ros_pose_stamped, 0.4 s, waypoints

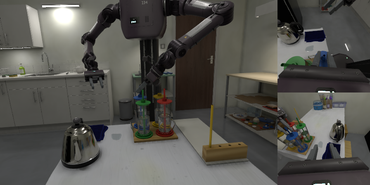R 397 -189 239, 65 54 -53, 64 -77 0, 40. L 377 44 216, 8 -70 -71, -99 -12 0, 21. Base. Camera 1196 294 395, -93 -29 -22, -28 96 -4
right_pose: {position: {x: 0.3975, y: -0.1885, z: 0.2394}, orientation: {x: -0.823, y: -0.296, z: -0.456, w: 0.165}}
right_gripper: {position: 0.0399}
left_pose: {position: {x: 0.3774, y: 0.0444, z: 0.2163}, orientation: {x: 0.693, y: -0.612, z: 0.284, w: 0.254}}
left_gripper: {position: 0.0209}
base: {forward: 0.0000, left: 0.0000, turn_left: 0.000}

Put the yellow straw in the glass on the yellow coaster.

right_pose: {position: {x: 0.3975, y: -0.1884, z: 0.2394}, orientation: {x: -0.823, y: -0.296, z: -0.456, w: 0.165}}
left_pose: {position: {x: 0.3762, y: 0.0549, z: 0.2378}, orientation: {x: 0.693, y: -0.613, z: 0.284, w: 0.254}}
base: {forward: 0.0001, left: -0.0001, turn_left: 0.000}
